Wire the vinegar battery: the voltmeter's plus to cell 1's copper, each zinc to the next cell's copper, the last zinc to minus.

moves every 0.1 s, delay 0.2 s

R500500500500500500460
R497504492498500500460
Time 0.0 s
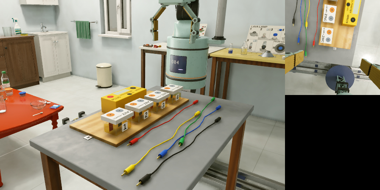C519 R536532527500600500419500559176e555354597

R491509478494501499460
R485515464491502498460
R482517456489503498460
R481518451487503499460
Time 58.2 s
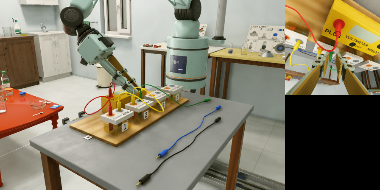C519 R492567469567571478528504596024e488427556

R540491533501484501500
R546496531502485500500
R548499529502486500500
R550503526503486500500
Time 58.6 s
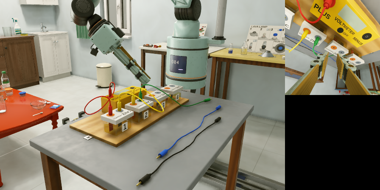C519 R508561484568573493503507600030e497414558

R552506522503487499500
R553509520503487499500
R552510520504487499500
R552510519503487499500
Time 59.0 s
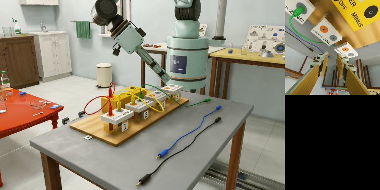C519 R526562493568573504488506599030e505410555

R552511519503487499500
R552511520503487499500
R551512520502486499500
R550514520502485499500
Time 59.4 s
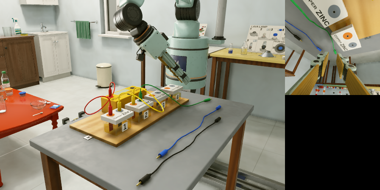C519 R550567502566572521468502595030e522410547

R549515519502485499500
R540519515502485500500
R529520511501487500500
R515513505501492499500
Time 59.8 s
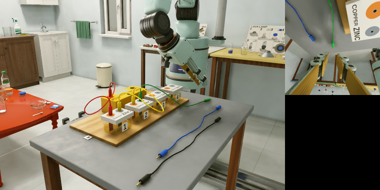C519 R570574509560571536449500586030e537414539

hold
hold
hold
R500514500
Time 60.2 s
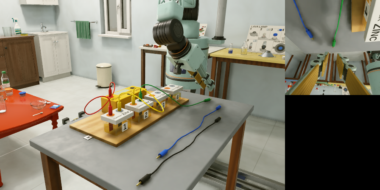C519 R574577511558570541442500582030e541417536

R500528500
R500532499
R500525500
R500516500
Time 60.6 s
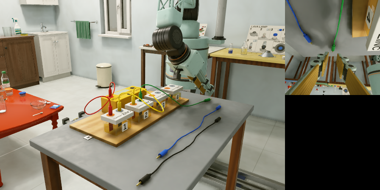C519 R574586511558570541442500582030e539424532

R500511500
hold
hold
hold
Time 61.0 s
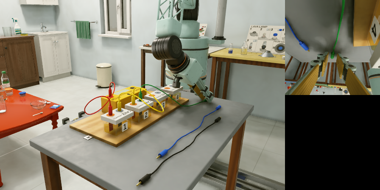C519 R574591511558570541443500582030e539428531

R500500500500500501470
hold
hold
hold
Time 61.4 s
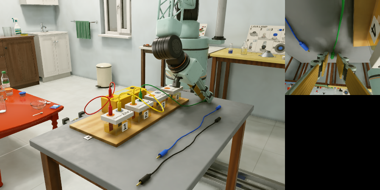C519 R574591511558571541443500582022e539427531

hold
hold
R500498500499500500500
R499490500495499503500
R497481499491497507500
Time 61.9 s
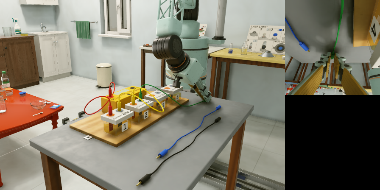C519 R574591511558571541443500582012e539427531

R493474497488496511500
R489474494486495512500
R484475493485494512500
R480476491485495513500
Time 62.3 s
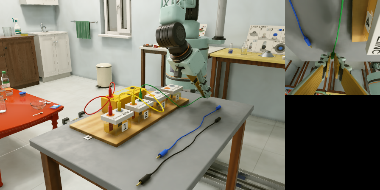C519 R572583510549581532440505580012e545409540

R477478489485495513500
R475480488485495513500
R472481486485495513500
R471481486485495513500
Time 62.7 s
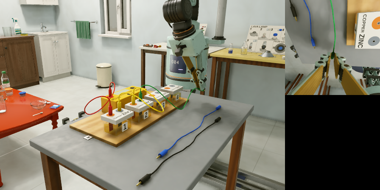C519 R563573506532593515433512573012e549391553

R470482485485495514500
R469483484485495514500
R468484485485495514500
R468486486485495514500
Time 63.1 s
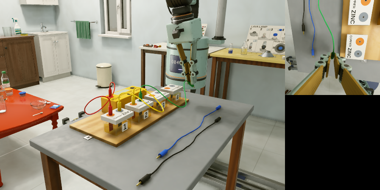C519 R550566500515599496425514565012e551379563

R467489486485495514500
R465493486485495513500
R463496486485495513500
R463498487485495513500
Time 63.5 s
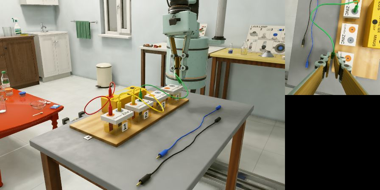C519 R537560494499597475418513556012e551374569

R466502489484495513500
R468506490484495513500
R472508490485494513500
R476511491486494513500
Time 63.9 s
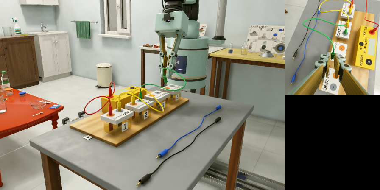C519 R522559488485588455412509546012e546376568

R483516492486495512500
R491517496489496510500
R496512499493498506500
hold
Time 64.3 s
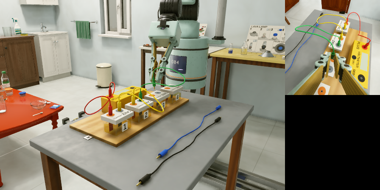C519 R514563485476574437407502537012e541386559

hold
R500501499501500500500
hold
hold
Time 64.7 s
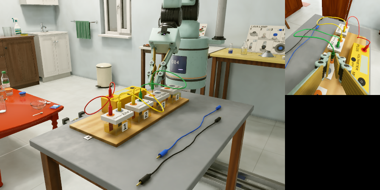C519 R513565485475571434407500536012e540389557

hold
hold
R499504501
R499507501
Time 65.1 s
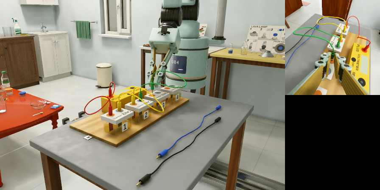C519 R513565484475571434407500536012e540388557

R499508500
R500508500
R500509500
R501510500
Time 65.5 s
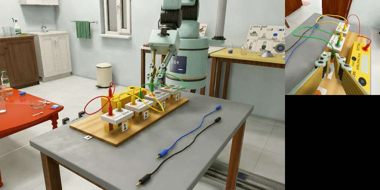C519 R513568485475571434407500536012e539391555

R501510500
R501510500501500499500
R500510500502500499500
R500511500
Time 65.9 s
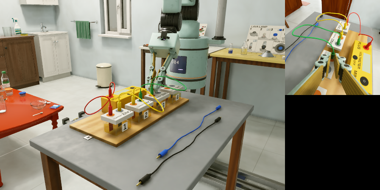C519 R513571484474570434407500536012e539394552

hold
hold
hold
R500504500501500499500
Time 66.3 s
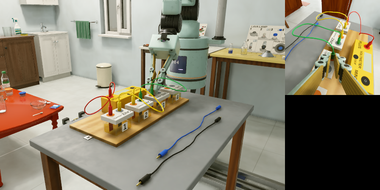C519 R513572484474570434407500536012e539395552

R500501500500500500512
R500500499
hold
R500499500
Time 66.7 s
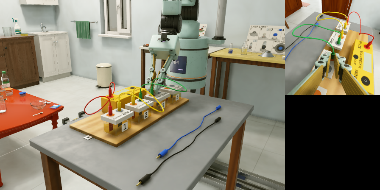C519 R513572484474570433407500536017e539395552

R501497502
R505487508501501500500
R510475512502503500500
R516461507503504500500
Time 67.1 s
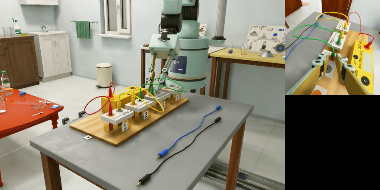C519 R514570485474570434407500537024e540393553

R519457495504505499506
R519458479503505499500
R517464466502504499500
R514474455501504499500
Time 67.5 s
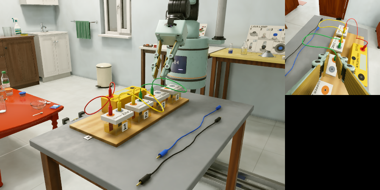C519 R521553484471573438410500543026e552377565

R511481451499504498500
R509489447498504498500
R505496446497504499500
R503503445497503500500
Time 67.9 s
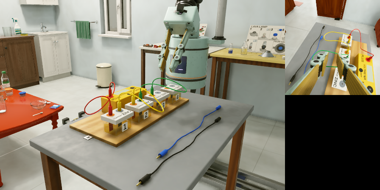C519 R526545467469574440412501547030e559375567

R500508446497503501500
R498512447496503501500
R497516448496503502500
R494520450496503502500
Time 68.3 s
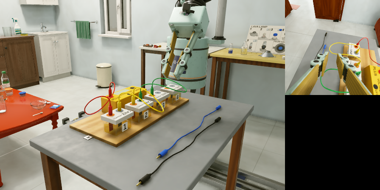C519 R527547441466573441415503553030e563386554

R493523451497503502500
R491526453497504502500
R489530455498504503500
R487535459499504503500
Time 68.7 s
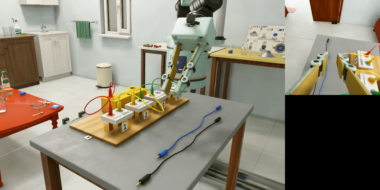C519 R525556421462572442418503557030e564402541

R487538465499504502500
R489539475499504502500
R491535485499503502500
R494522494499502501500
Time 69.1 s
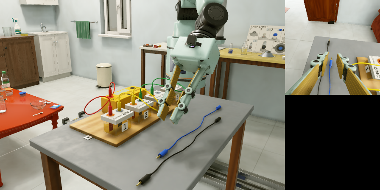C519 R521572406457572445422501562030e564422529

R496508499
hold
hold
hold
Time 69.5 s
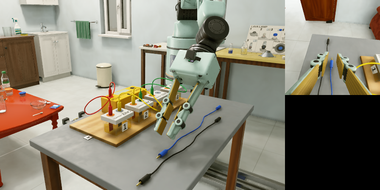C519 R519577404455571446423500564030e564427527

hold
R499501500
hold
hold
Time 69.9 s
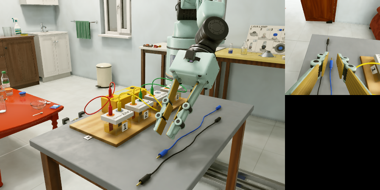C519 R519577404455571445423500564030e564427527

hold
R500513500500499500489
R499525500
R499531500
R500525500
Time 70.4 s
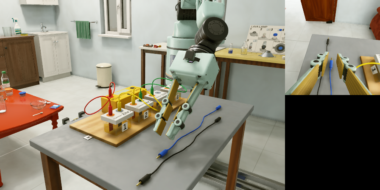C519 R519579404455571445423500563030e564429526

R501516500
R500511500
R500504501
R500501500
